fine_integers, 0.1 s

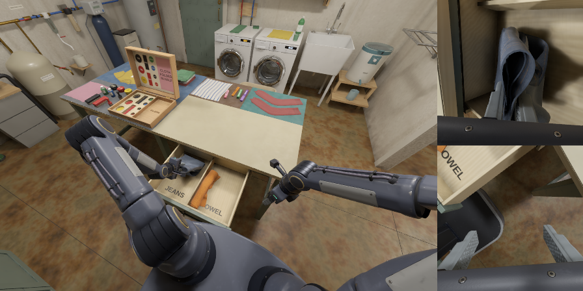R 368 -70 943, 9 14 -99, 86 -50 1, 90. L 414 434 777, 67 0 -74, -74 0 -67, 14. Base. Head 24 50. Camera 43 33 1564, 59 26 -77, 41 -91 0
36754,-7028,94339,-26510,-15229,-2225,9003,41415,43365,77677,-17918,17872,-6931,1394,0,0,0,4206,8716

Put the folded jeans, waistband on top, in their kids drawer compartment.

36745,-7058,94341,-26506,-15225,-2225,9003,40834,43364,77526,-17974,17917,-6889,756,12,5,0,4203,8717
